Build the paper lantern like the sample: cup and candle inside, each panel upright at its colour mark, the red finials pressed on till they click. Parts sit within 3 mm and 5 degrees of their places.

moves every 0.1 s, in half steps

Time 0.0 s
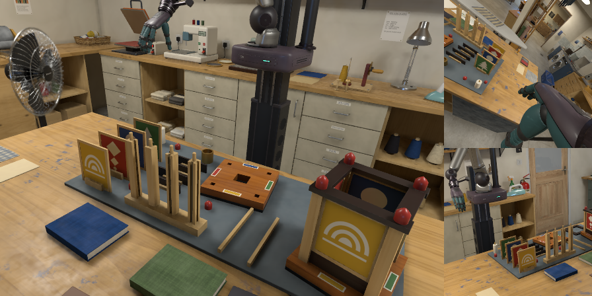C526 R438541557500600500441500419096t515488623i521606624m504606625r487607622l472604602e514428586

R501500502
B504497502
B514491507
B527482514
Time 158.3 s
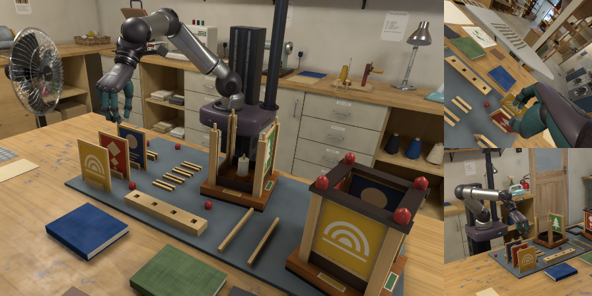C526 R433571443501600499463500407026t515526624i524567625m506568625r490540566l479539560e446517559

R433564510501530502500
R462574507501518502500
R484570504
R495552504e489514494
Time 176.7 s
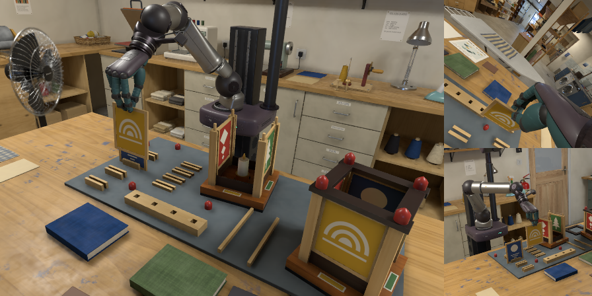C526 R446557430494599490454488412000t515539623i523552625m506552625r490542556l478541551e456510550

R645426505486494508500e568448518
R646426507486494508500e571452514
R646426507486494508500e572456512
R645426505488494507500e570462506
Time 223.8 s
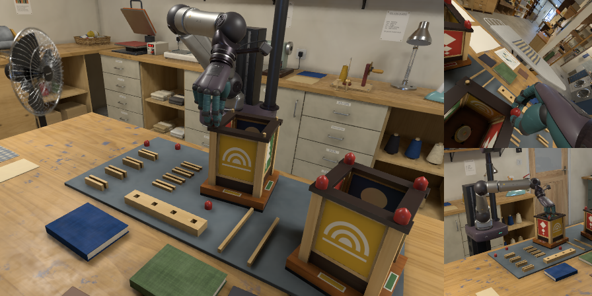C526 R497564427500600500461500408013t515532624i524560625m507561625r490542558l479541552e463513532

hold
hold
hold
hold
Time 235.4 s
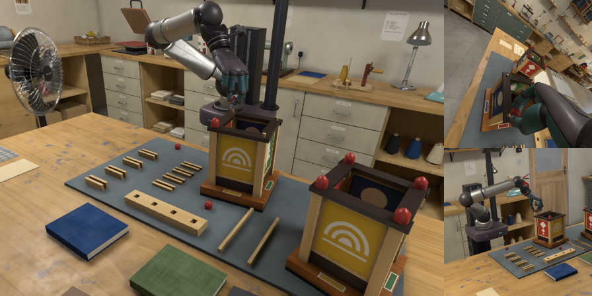C526 R510559456500600500561500420013t515532624i524559625m507560626r490542558l479541553e441528547

R499526503e490516497
R499520503e490514497
R501516502
R501512502
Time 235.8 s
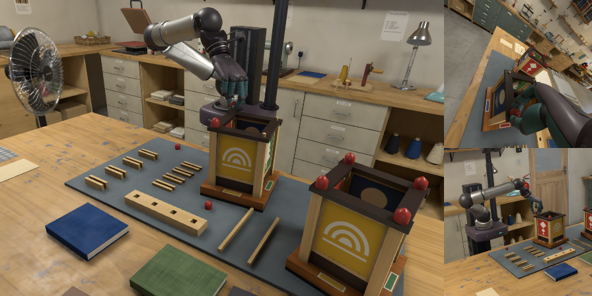C526 R509563456500600500561500420013t515532624i524559625m507560626r490542558l479541553e439530546

R501512502
hold
hold
hold
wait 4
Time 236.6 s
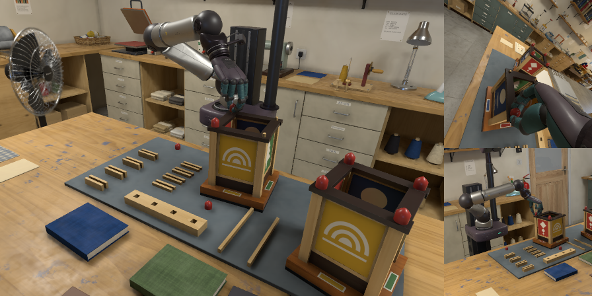C526 R509564456500600500561500420013t515532624i524559625m507560626r490542558l479541553e439530546

Rt500504499i500498499m500498499
R499496503t500501500i500499500m500499500
Rt500498500i500502500m500502500
R499494503t500496500i500505500m500504500
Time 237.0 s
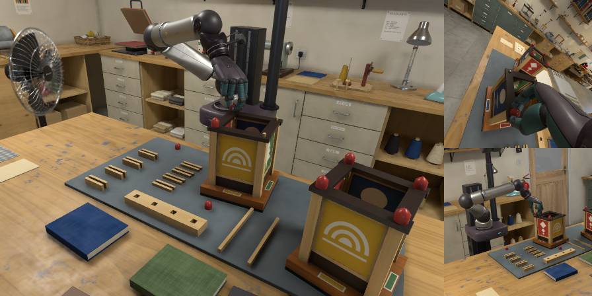C526 R509564456500600500561500420016t515530625i524560625m507562626r490542558l479541553e439530546

R500486504t500491500i500511500m500510500r500500502l500500502
R496474506t500494500m500508500r500498503l500499504
R488456513r500497504
R476444521500502500500i499501500m499501500r500498504l500500503
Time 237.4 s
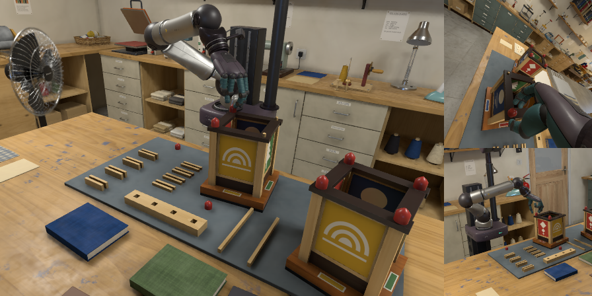C526 R508559457500600500561500420032t515524625i524570626m507570626r490539561l478540556e439529547

R459450536500504500500r500500502l500500502
R444472549r500500502l500500502e477512555
R429514559500506500500t500501500r500500502e462534572
R423554564500506500500
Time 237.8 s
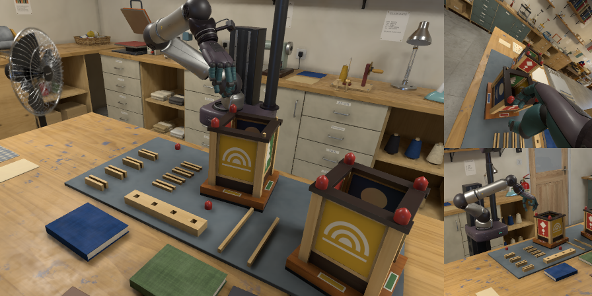C526 R499557465500600500558500419031t515524625i523569625m506570626r490539564l478540559e436530556

R420586568500506500500l501499501
R420600568500506500500r500501501
R422610569500506500500e460576598
R422612569502506499500e467580600
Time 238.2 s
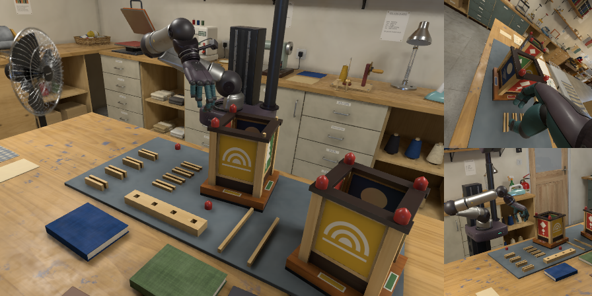C526 R486573476500600500555499417031t515524625i523569625m506570626r490540566l479539559e429541572

R421612567500506500500e476584599
R421612567500506500500e485584601
R423612566500506500500e493584600
R427610565500506500500e503580596
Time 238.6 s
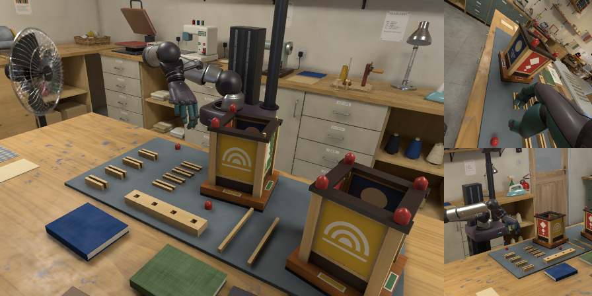C526 R474590485501600500553499415031t515524625i523569625m506570626r490540566l479539559e426555588

R438602555500506500500e507572581
R453590543e509562563
R471568529
R483548518501502502500
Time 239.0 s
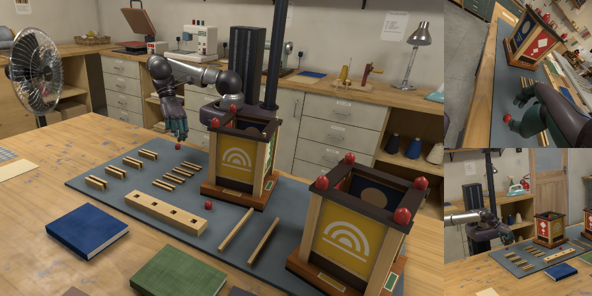C526 R464606493501600500550499414031t515524625i523569625m506570626r490540566l479539559e427566600

R493526509
R497512503
hold
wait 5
R502498499
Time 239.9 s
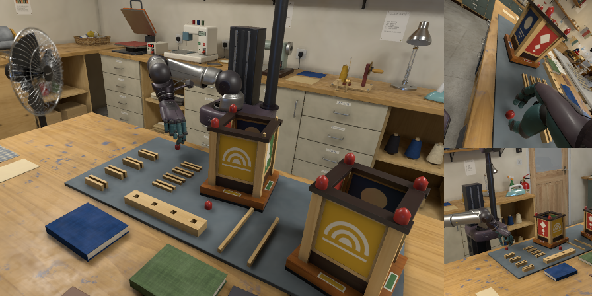C526 R464609494500600500550500413031t515524625i523569625m506570626r490540566l479539559e427567602

hold
hold
R503506501
R503514501
R503524501
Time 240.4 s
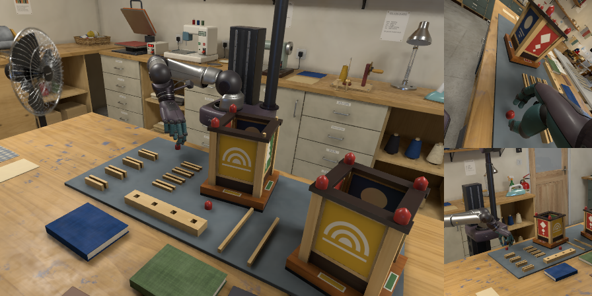C526 R464610494500600500550500413031t515524625i523569625m506570626r490540566l479539559e427567602

R502528499
R502528499
R502524499
R503516501
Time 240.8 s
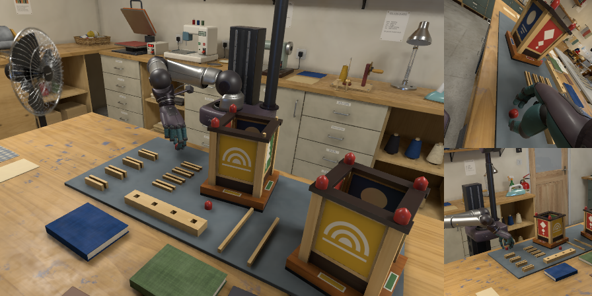C526 R464614494501600500550500413031t515524625i523569625m506570626r490540566l479539559e427569602

hold
hold
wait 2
Rt500505500i500495500m500494500
hold
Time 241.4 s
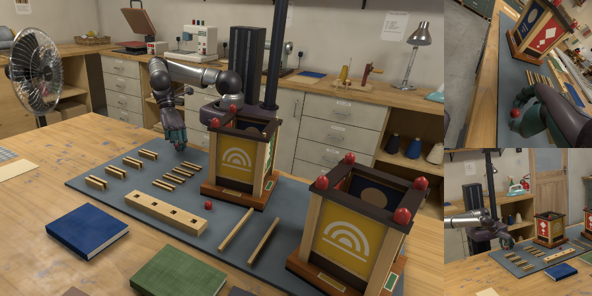C526 R464615494500600500550500413029t515525625i523568626m506569626r490540566l479539559e427569602

Rt500506500i500495500m500494500
Rt500505500i500495500m500494500
Rt500505500i500495500m500494500
Rt500505500i500494500m500494500
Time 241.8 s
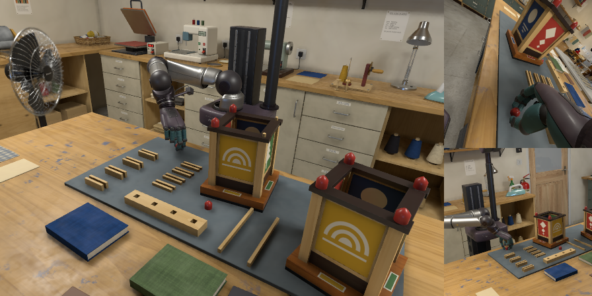C526 R464615494500600500550500413016t515531625i523562626m506561626r490540566l479539559e427569602

Rt500501499i500494499m500498499
Rt500504498i500498499m500497498
Rt500509498i499498499m500496498r500500499l500500499
Rt501511497r500500497l500500497
